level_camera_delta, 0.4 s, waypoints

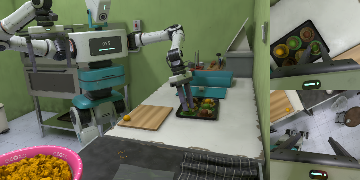R -353 145 931, 0 100 0, -83 0 -56, 128. L 234 399 1032, 21 96 -21, -72 0 -70, 41. Base. Camera 438, -2 28 96, 100 7 0

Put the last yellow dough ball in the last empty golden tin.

R500500500 L499487499 B500500500
